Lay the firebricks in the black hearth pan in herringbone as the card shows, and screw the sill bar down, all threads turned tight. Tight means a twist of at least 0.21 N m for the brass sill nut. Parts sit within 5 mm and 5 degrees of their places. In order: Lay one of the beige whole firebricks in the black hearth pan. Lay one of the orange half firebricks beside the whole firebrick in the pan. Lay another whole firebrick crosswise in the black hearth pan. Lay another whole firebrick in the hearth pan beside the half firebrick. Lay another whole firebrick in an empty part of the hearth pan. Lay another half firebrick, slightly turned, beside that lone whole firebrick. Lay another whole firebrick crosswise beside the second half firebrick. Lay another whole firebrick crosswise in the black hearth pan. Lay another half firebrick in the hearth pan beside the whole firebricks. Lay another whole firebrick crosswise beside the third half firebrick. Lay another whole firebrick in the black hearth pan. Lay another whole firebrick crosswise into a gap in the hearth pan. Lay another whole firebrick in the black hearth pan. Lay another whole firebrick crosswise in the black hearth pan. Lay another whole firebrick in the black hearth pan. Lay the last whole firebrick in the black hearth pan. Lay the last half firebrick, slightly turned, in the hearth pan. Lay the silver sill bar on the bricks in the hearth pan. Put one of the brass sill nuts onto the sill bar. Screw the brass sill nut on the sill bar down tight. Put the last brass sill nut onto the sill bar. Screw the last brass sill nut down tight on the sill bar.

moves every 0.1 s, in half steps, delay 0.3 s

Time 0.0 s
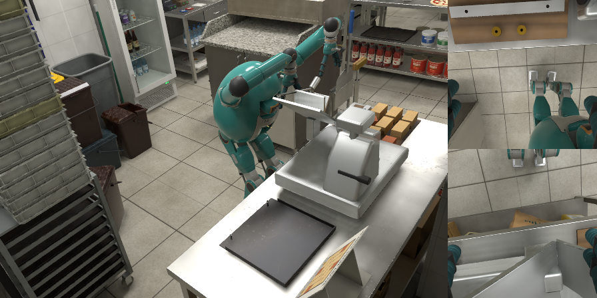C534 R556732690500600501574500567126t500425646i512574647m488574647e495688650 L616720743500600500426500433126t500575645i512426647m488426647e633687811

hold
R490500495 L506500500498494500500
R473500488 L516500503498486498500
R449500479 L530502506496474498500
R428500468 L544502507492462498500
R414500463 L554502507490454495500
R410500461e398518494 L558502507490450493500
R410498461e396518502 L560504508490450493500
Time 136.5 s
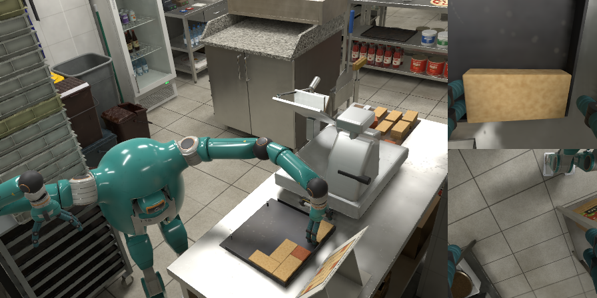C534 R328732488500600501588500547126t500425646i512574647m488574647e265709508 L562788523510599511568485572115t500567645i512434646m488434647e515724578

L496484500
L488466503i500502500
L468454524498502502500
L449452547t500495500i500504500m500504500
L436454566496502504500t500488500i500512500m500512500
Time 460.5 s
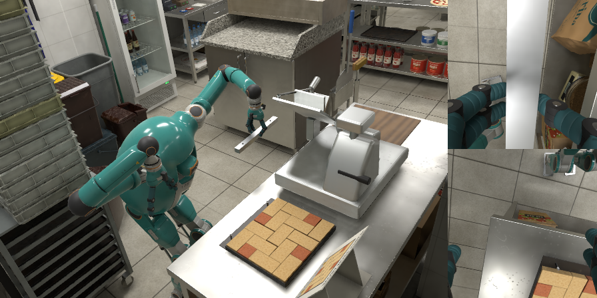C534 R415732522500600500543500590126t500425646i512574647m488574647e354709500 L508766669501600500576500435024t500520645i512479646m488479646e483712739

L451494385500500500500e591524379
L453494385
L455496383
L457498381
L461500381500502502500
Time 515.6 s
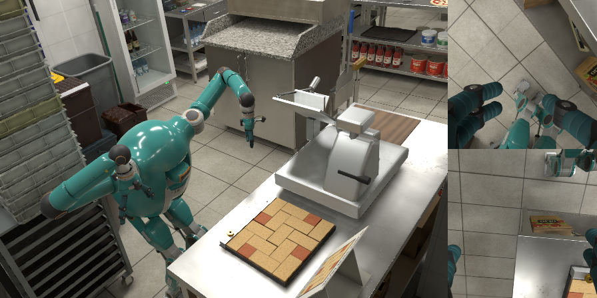C534 R393732514500600500555500584126t500425646i512574647m488574647e329709500 L502767657500600499507499400041t500530645i512472646m488471646e477706728

L500500500 B508509507
B513514511
B517518514
B521522517
B524525520
B527528522
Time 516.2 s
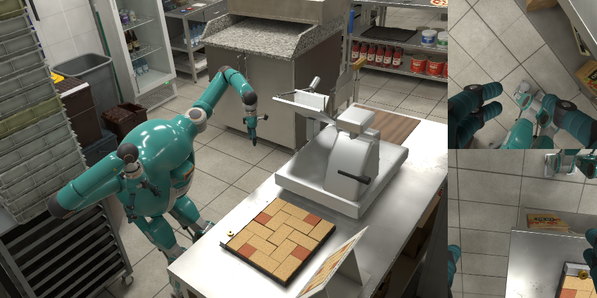C534 R404732516500600501552500585126t500425646i512574647m488574647e341709500 L508767662500600499510499401041t500530645i512472646m488471646e481706732

B529532524
B531534526
B533536528
B534537529
B535538529
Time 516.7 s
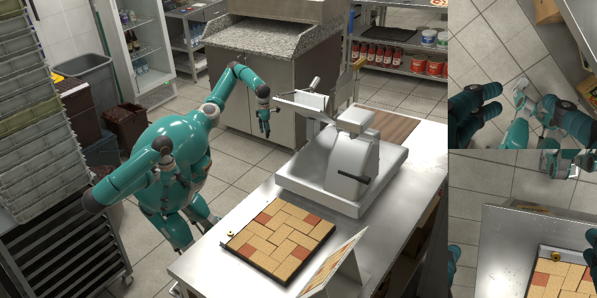C534 R435732524500600501544500590126t500425646i512574647m488574647e373709503 L526767679500600499519499402041t500530645i512472646m488471646e493706746

B535538529
B534537529
B533536529
B532535527
B530532525
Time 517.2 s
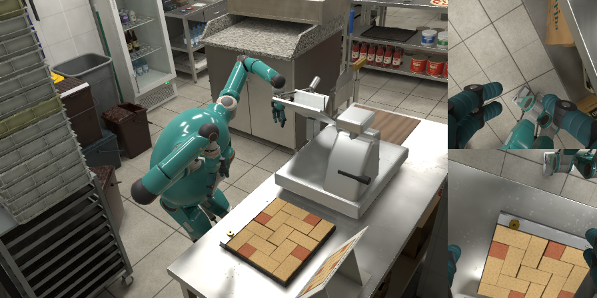C534 R474732538499600500534500594126t500425646i512574647m488574647e415709510 L546768702500600499530499405041t500530645i512472646m488471646e506706765

B527530523
B524527521
B521523518
B518518515
B515514512
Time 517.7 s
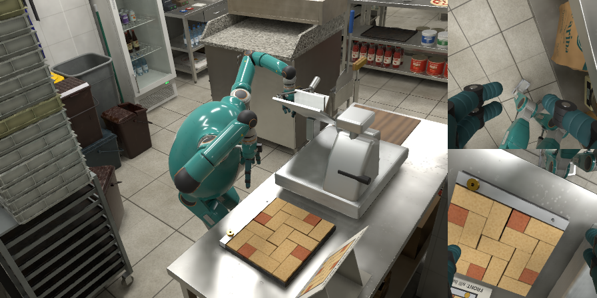C534 R504732553499600500525500597126t500425646i512574647m488574647e448709520 L561768723500600499539499408041t500530645i512472646m488471646e515706783

B510510508
B505506504
hold
hold
hold
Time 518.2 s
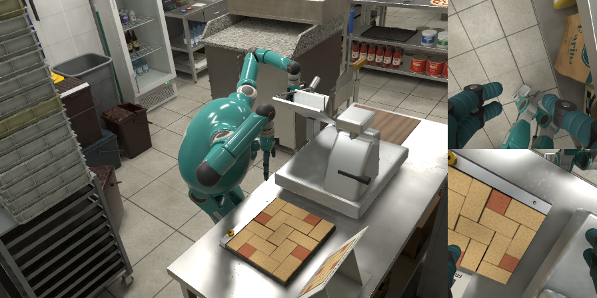C534 R517732560499600500521500598126t500425646i512574647m488574647e462709525 L567768733500600499543499410041t500530645i512472646m488471646e518706790

hold
hold
hold
hold
L522498503500490500500
